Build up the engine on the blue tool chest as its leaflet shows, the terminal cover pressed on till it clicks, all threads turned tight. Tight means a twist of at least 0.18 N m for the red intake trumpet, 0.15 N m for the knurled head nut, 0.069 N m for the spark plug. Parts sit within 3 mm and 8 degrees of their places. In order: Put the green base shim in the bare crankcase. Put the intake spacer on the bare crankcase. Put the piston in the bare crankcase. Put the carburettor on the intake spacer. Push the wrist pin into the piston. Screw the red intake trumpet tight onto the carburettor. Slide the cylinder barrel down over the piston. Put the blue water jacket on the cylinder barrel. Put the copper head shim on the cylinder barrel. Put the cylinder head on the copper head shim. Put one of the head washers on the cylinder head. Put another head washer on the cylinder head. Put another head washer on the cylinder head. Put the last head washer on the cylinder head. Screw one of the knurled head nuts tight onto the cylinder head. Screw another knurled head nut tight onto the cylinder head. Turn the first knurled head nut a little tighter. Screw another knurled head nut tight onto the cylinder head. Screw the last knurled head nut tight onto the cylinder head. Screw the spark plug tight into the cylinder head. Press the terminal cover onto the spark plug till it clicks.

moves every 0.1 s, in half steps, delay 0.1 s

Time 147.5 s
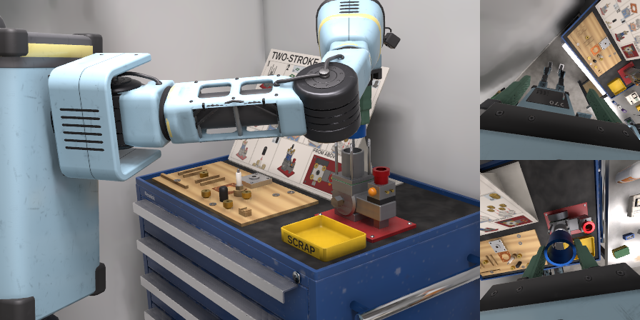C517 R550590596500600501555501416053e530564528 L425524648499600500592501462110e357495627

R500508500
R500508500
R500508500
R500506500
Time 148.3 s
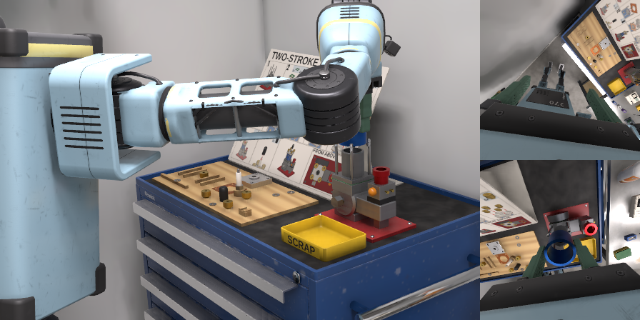C517 R550593596500600501555501416053e530565527 L426524648499600500592501462110e357495627

R500510500
R500510500
R500510500
R500508500
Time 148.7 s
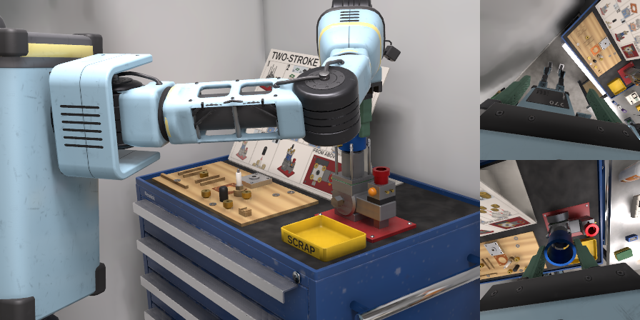C517 R550596596500600501555501416053e530565526 L426524648499600500592501462110e357495627

R500506500
R500506500
R500506500
R500508500
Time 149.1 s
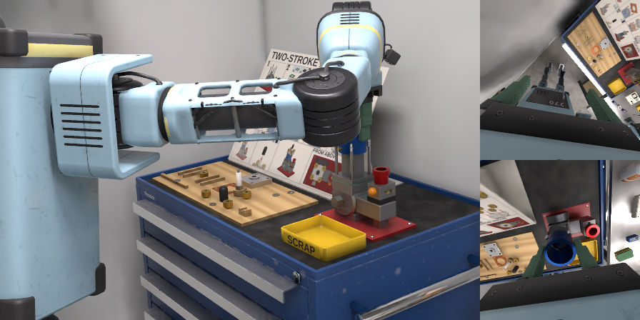C517 R550597596500600501555501416053e530565526 L425524648499600500592501462110e357495627

R500506500
hold
hold
R500514500
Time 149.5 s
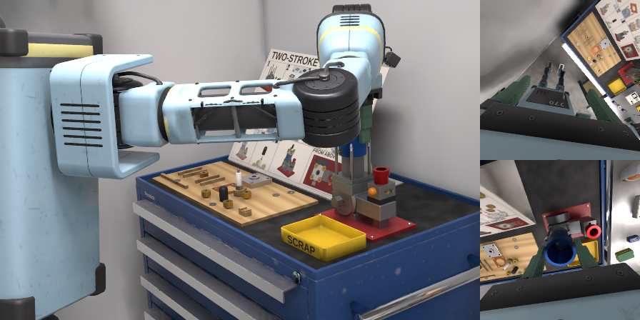C517 R550598596500600501555501416053e530566525 L426524648499600500592501462110e357495627

R500528500
R500534500
R500534500
R500528500
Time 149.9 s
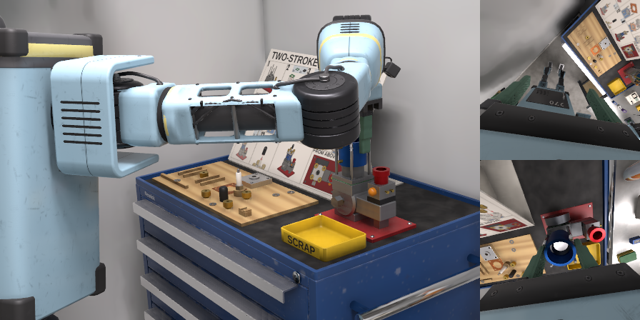C517 R550604596500600501555501416053e530566524 L426524648499600500592501462110e357495627

R500518500
R500512500
R498510501
hold
